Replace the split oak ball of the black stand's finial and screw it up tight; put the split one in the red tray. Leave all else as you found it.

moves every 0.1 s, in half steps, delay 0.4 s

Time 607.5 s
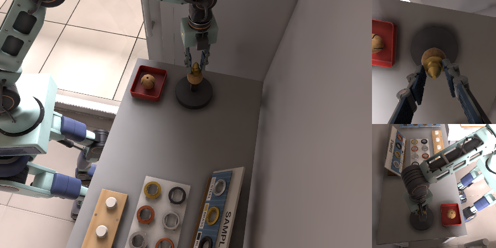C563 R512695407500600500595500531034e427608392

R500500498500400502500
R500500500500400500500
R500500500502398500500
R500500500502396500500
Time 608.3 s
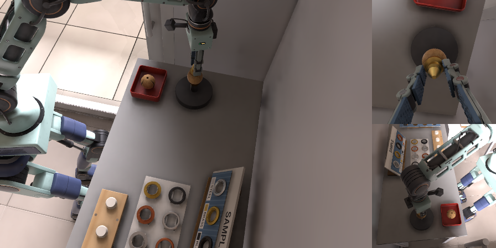C563 R512695407500600500472500596034e430607383

R500500500500398500500
R500500500502398500500
R500500500502396500500
R500500500500400500500
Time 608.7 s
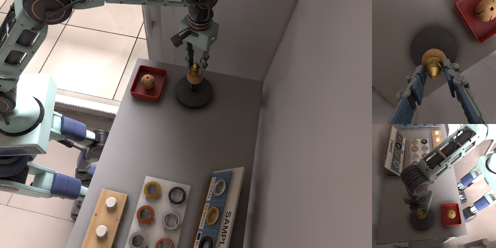C563 R512695407500600500413500549034e431607379

R500500500500398500500
R500500500500398500500
R500500498500398500500e505504487
R500500500500402502500
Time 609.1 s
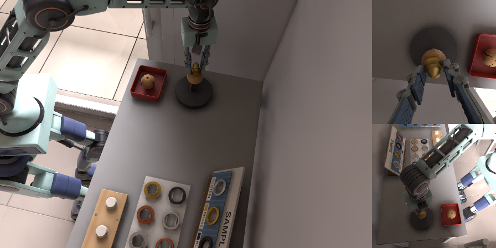C563 R512695407500600500404500474034e432608374

R500500502500416502500
R500500500502438500466
R500500500502468500500
R500500500500496500500
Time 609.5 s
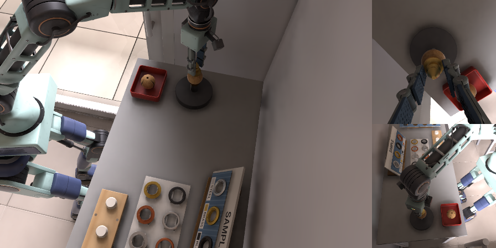C563 R512695407500600500449500414034e434609371

R500500498500524500500
R500500498500546500500
R500500498498572500500
R500500498498592500500
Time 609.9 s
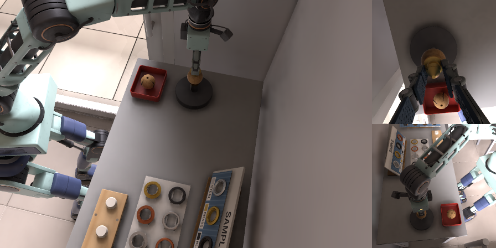C563 R512695407500600500494500400025e435610368

R500500498498602500500
R500500498498604500500
R500500498498602500500
R500500498498602500500
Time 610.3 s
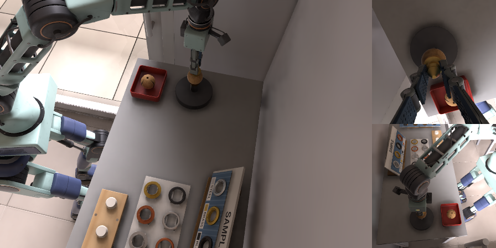C563 R512695407500600500462500407024e434609370

R500500498498602500500
R500500498498602500500
R500500498498602500500
R500500498498602502500
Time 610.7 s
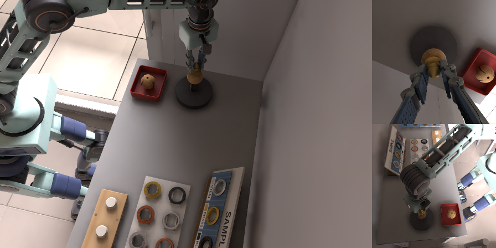C563 R512695407500600501408501460024e432608374

R500500498498602502500
R498500498498602500500
R498500498498600500500
R498500498498602500500
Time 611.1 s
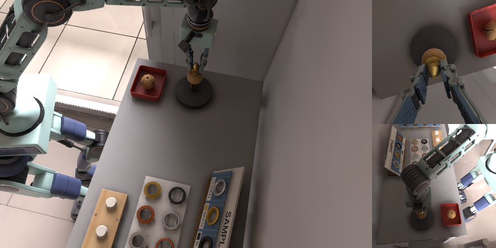C563 R512695407501600501407500536024e431607378

R498500498498602500500
R498500498498604500500
R498500500498602500500
R498500500498602500500
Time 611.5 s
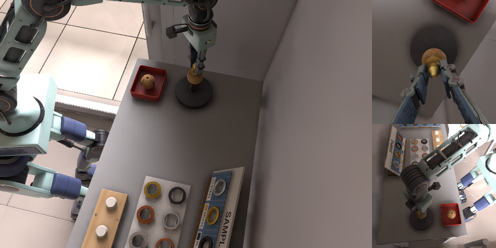C563 R512695407500600500458500591024e430607383

R498500500498604500500
R498500500498600500500
R500500500500482500500
hold
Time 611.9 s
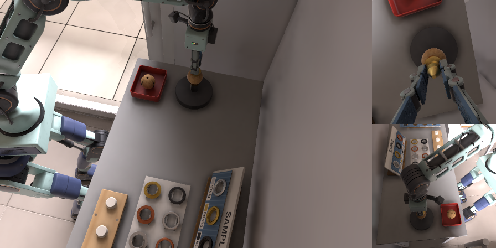C563 R512695407500600500542499591024e428607388

hold
hold
hold
R500500498500514500500
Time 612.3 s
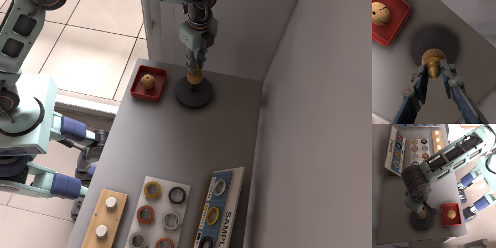C563 R512695407500600500568500573024e428608389

R500500498500530500500
R500500498500536500500
R500500500500536500500
R500500500500532500500
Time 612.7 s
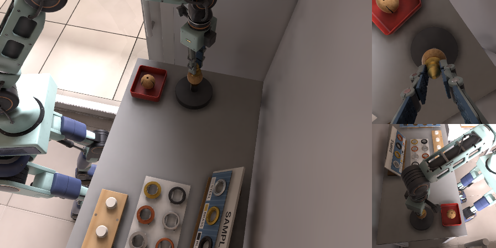C563 R512695407500600500560500580024e428607389

R500500500500526500500
R500500500500516500500
hold
hold
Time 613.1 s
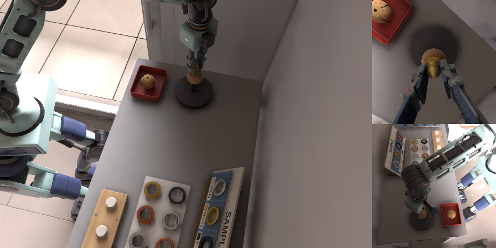C563 R512695407500600500576499565024e428608390

hold
hold
hold
R500502500
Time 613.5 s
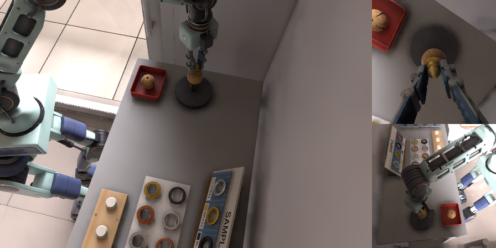C563 R512695407500600500583499555024e428608390

hold
hold
R500502500500502500536
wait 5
R500494500
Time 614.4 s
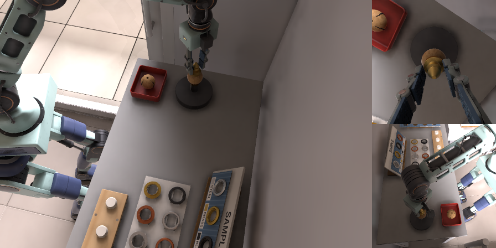C563 R512696407500600500584500555041e428608390

R500484500
R500466500
R500448498
R496434498501500494500
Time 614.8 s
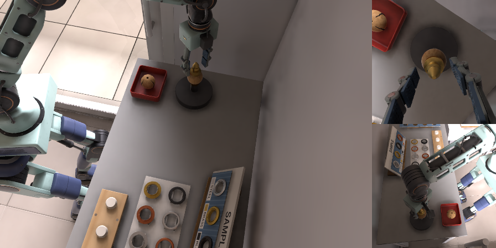C563 R512696407500600500584500555060e428608390

R490428497504500484500
R484434496506500475540
R481444494507500471540
R479458494509500471540
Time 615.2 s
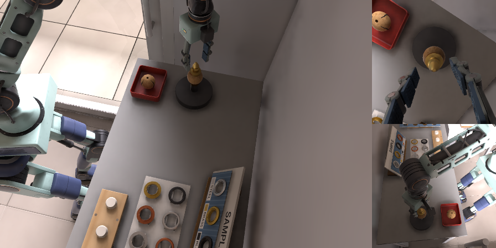C563 R512687407501600501584499555060e427607390

R482466496509500473538
R486472497506500477500
R490482497505500485500
R494490499501500492500
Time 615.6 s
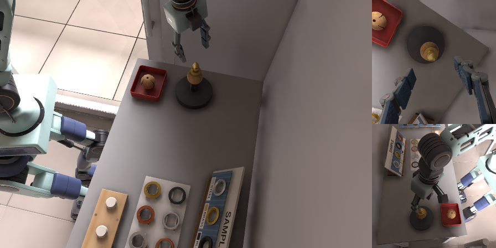C563 R508673406523597507581477554085e407593383

hold
R500500500500500500500
hold
R500500500
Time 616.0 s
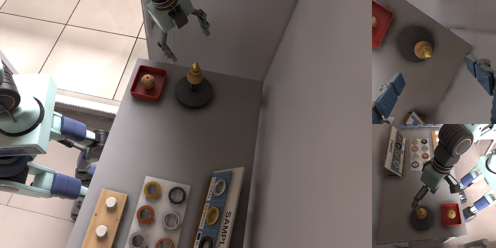C563 R506668405534593511578465553110e398589378

hold
hold
hold
hold
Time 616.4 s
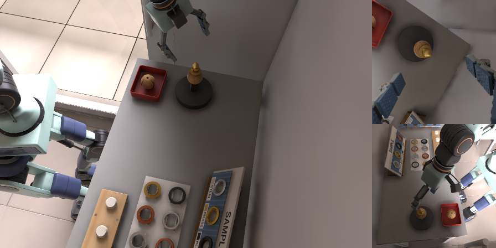C563 R506668405535593510577465553110e397589378

hold
hold
hold
hold
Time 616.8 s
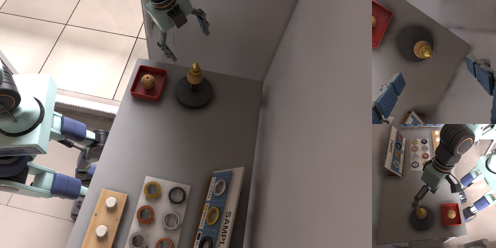C563 R506668405535593510577465553110e397589378

hold
hold
hold
hold
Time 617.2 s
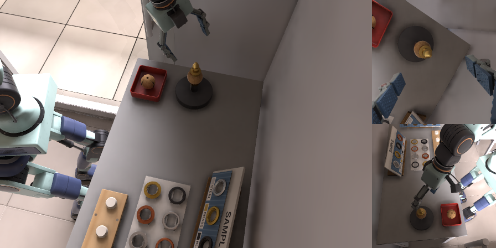C563 R506668405535593510577465553110e397589378

done
